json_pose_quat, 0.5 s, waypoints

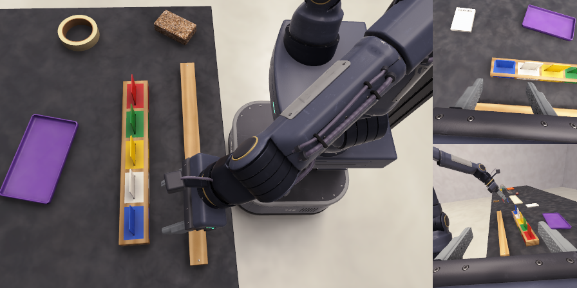R 441 -151 226, 4 100 -7, 100 -4 -3, 110. L 449 399 161, 59 4 -81, 6 -100 0, 72. Camera 410 533 764, -7 -38 -92, -100 2 6
{"right": {"position": [0.441, -0.151, 0.226], "rotation": [0.480, -0.533, -0.500, -0.485], "gripper": 0.110}, "left": {"position": [0.449, 0.399, 0.161], "rotation": [0.011, -0.951, -0.026, -0.309], "gripper": 0.072}}

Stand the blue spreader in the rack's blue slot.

{"right": {"position": [0.441, -0.152, 0.226], "rotation": [0.479, -0.533, -0.501, -0.485]}, "left": {"position": [0.448, 0.399, 0.162], "rotation": [0.011, -0.952, -0.026, -0.306]}}
